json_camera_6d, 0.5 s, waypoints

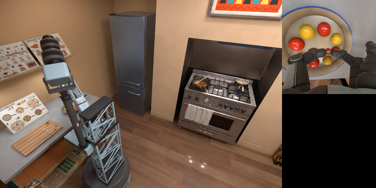R -943 134 1943, 4 65 76, 15 -75 64, 12, tips 0 -20 158, 30 115 164, 0 15 161, -30 114 166. Base. Camera 1288, 0 -82 -57
{"arm": {"position": [-0.943, 0.134, 1.943], "rotation": [-0.988, -0.086, 0.127, 0.148, -0.754, 0.640], "gripper": 0.012, "thumb": [0.000, -0.020, 0.158], "index": [0.030, 0.115, 0.164], "middle": [0.000, 0.015, 0.161], "ring": [-0.030, 0.114, 0.166]}, "base": [0.000, 0.000, 0.000]}

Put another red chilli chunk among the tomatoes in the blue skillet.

{"arm": {"position": [-0.942, 0.132, 1.951], "rotation": [-0.991, -0.077, 0.108, 0.128, -0.760, 0.637], "gripper": 0.009, "thumb": [0.000, -0.019, 0.157], "index": [0.030, 0.115, 0.164], "middle": [0.000, 0.014, 0.160], "ring": [-0.030, 0.119, 0.162]}, "base": [0.000, 0.000, 0.000]}
